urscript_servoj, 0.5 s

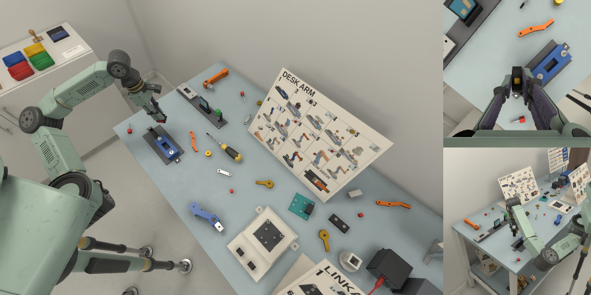R joints -59 98 64 114 66 98 18, 638 -37 120, 3 -22 -98, -98 -19 1, 19. Torso joints 590. Base. Camera 177 -476 795, 47 18 -86, 27 -96 -5
servoj([-1.0365, 1.7151, 1.1154, 1.9854, 1.1497, 1.7128, 0.3200])
rq_move(214)
set_torso([0.590])
set_base([0.000, 0.000, 0.0000])

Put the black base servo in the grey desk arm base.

servoj([-1.0134, 1.6297, 1.0642, 2.1191, 0.9824, 1.7424, 0.7693])
rq_move(253)
